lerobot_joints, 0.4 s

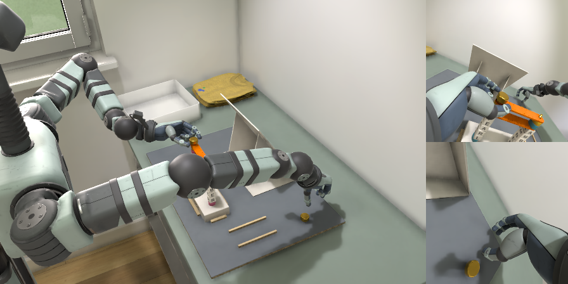R joints 104 7 20 41 8 -29 -31, 732 -180 814, 0 0 -100, 96 29 0, 39, tips 12 13 105, 20 65 105, 5 65 105, -8 34 55. L joints 106 55 47 140 -32 50 -22, 476 59 952, 40 -89 -21, -91 -41 -1, 20, tips 13 -17 104, 13 -62 105, 6 -36 62, -8 -33 55. Torso joints 612. Base. Camera 187 -862 1629, 29 76 -58, 91 -40 -7
{"right_j1.pos": 104.0, "right_j2.pos": 7.2, "right_j3.pos": 20.5, "right_j4.pos": 40.6, "right_j5.pos": 7.6, "right_j6.pos": -29.0, "right_j7.pos": -31.4, "right_grip.pos": 49, "right_thumb_x.pos": 12.1, "right_thumb_y.pos": 13.4, "right_thumb_z.pos": 104.6, "right_index_x.pos": 20.3, "right_index_y.pos": 64.8, "right_index_z.pos": 105.1, "right_middle_x.pos": 5.4, "right_middle_y.pos": 65.4, "right_middle_z.pos": 105.0, "right_ring_x.pos": -8.4, "right_ring_y.pos": 33.6, "right_ring_z.pos": 55.3, "left_j1.pos": 106.2, "left_j2.pos": 54.6, "left_j3.pos": 46.5, "left_j4.pos": 140.3, "left_j5.pos": -32.2, "left_j6.pos": 50.2, "left_j7.pos": -21.9, "left_grip.pos": 25, "left_thumb_x.pos": 12.7, "left_thumb_y.pos": -16.8, "left_thumb_z.pos": 104.0, "left_index_x.pos": 12.8, "left_index_y.pos": -62.2, "left_index_z.pos": 105.2, "left_middle_x.pos": 5.5, "left_middle_y.pos": -36.3, "left_middle_z.pos": 61.9, "left_ring_x.pos": -8.1, "left_ring_y.pos": -33.4, "left_ring_z.pos": 55.4, "t1.pos": 612.2, "forward.pos": 0.0, "left.pos": 0.0, "turn_left.pos": 0.0}

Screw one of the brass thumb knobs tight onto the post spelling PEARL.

{"right_j1.pos": 104.0, "right_j2.pos": 7.2, "right_j3.pos": 20.5, "right_j4.pos": 40.6, "right_j5.pos": 7.6, "right_j6.pos": -29.0, "right_j7.pos": -31.4, "right_grip.pos": 48, "right_thumb_x.pos": 12.2, "right_thumb_y.pos": 13.4, "right_thumb_z.pos": 104.6, "right_index_x.pos": 20.3, "right_index_y.pos": 64.9, "right_index_z.pos": 105.0, "right_middle_x.pos": 5.3, "right_middle_y.pos": 65.4, "right_middle_z.pos": 105.0, "right_ring_x.pos": -8.4, "right_ring_y.pos": 33.6, "right_ring_z.pos": 55.4, "left_j1.pos": 105.5, "left_j2.pos": 54.1, "left_j3.pos": 46.7, "left_j4.pos": 140.5, "left_j5.pos": -33.2, "left_j6.pos": 50.8, "left_j7.pos": -22.9, "left_grip.pos": 25, "left_thumb_x.pos": 12.3, "left_thumb_y.pos": -17.0, "left_thumb_z.pos": 104.0, "left_index_x.pos": 12.8, "left_index_y.pos": -62.8, "left_index_z.pos": 105.4, "left_middle_x.pos": 5.5, "left_middle_y.pos": -36.4, "left_middle_z.pos": 61.8, "left_ring_x.pos": -8.2, "left_ring_y.pos": -33.4, "left_ring_z.pos": 55.5, "t1.pos": 612.2, "forward.pos": 0.0, "left.pos": -0.1, "turn_left.pos": 0.0}
